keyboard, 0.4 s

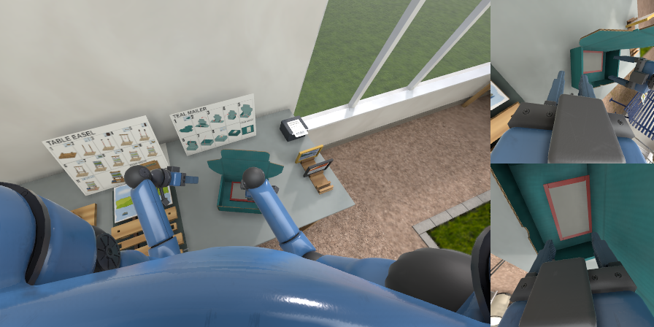R 28 781 319, 0 98 21, 7 -21 97, 72. L -222 708 335, 53 78 33, 85 -45 -28, 30. Base. Camera 887, 0 86 50, 100 0 0

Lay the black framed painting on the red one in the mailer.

R> d99 r30 s12 k7 x32
